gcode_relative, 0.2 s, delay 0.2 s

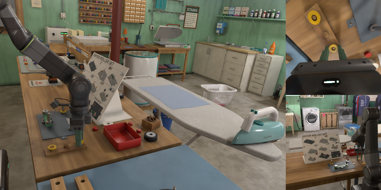R 421 -82 29, 0 0 -100, 39 92 0, 29. Base. Camera 236 -830 501, 49 81 -34, 87 -49 9

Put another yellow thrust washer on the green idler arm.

G91 G1 X-12.6 Y26.6 Z32.3 A0.0 B0.0 C0.0 S0.0
